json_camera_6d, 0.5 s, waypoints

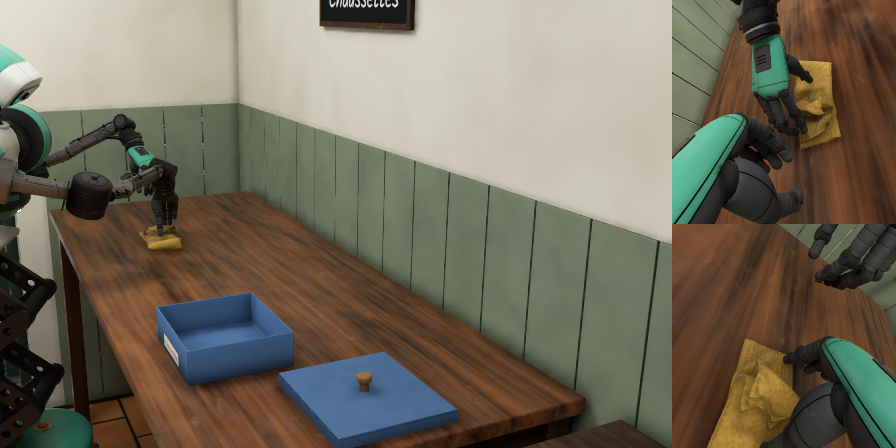R -522 10 2298, -1 97 26, -21 -25 94, 96, tips 16 -12 123, 21 103 125, 4 106 126, -13 107 121, -28 101 104. L -601 -106 2404, -1 96 27, -74 -19 64, 30, tips 15 -25 124, 21 -69 125, 4 -69 125, -13 -70 121, -28 -72 109. Base. Camera 661, 1 -96 -27
{"right": {"position": [-0.522, 0.010, 2.298], "rotation": [-0.977, 0.044, -0.210, -0.214, -0.252, 0.944], "gripper": 0.096, "thumb": [0.016, -0.012, 0.123], "index": [0.021, 0.103, 0.125], "middle": [0.004, 0.106, 0.126], "ring": [-0.013, 0.107, 0.121], "little": [-0.028, 0.101, 0.104]}, "left": {"position": [-0.601, -0.106, 2.404], "rotation": [-0.669, 0.194, -0.718, -0.744, -0.189, 0.641], "gripper": 0.030, "thumb": [0.015, -0.025, 0.124], "index": [0.021, -0.069, 0.125], "middle": [0.004, -0.069, 0.125], "ring": [-0.013, -0.070, 0.121], "little": [-0.028, -0.072, 0.109]}, "base": [0.000, 0.000, 0.000]}

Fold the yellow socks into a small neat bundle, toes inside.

{"right": {"position": [-0.520, -0.028, 2.282], "rotation": [-0.979, 0.042, -0.202, -0.205, -0.253, 0.945], "gripper": 0.096, "thumb": [0.016, -0.012, 0.123], "index": [0.021, 0.106, 0.124], "middle": [0.004, 0.107, 0.126], "ring": [-0.013, 0.107, 0.121], "little": [-0.028, 0.104, 0.102]}, "left": {"position": [-0.601, -0.106, 2.404], "rotation": [-0.669, 0.194, -0.718, -0.744, -0.189, 0.642], "gripper": 0.029, "thumb": [0.015, -0.024, 0.124], "index": [0.021, -0.069, 0.126], "middle": [0.004, -0.069, 0.125], "ring": [-0.012, -0.070, 0.121], "little": [-0.028, -0.072, 0.109]}, "base": [0.000, 0.000, 0.000]}
